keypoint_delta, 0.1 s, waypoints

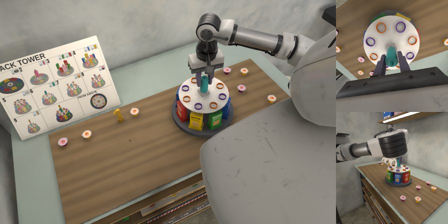R 93 675 666, 0 100 0, -97 0 -24, 31. Base. Camera 862, -4 78 62, 100 6 0

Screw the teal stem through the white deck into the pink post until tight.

R500500500493501498507501502 B500500500
